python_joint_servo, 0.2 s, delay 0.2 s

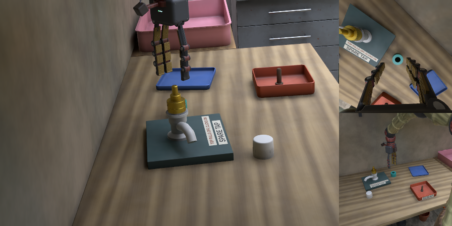R joints -23 51 18 56 1 55 147, 738 309 126, 1 1 -100, 83 -56 0, 69. Torso joints 312. Camera 341 1534 559, 30 -87 -39, -95 -29 -9
arm.servo_j([-0.407, 0.887, 0.306, 0.977, 0.013, 0.954, 2.563])
arm.gripper.move(0.069)
torso.move(0.312)

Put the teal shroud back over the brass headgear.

arm.servo_j([-0.393, 0.941, 0.329, 0.961, 0.008, 0.887, 2.552])
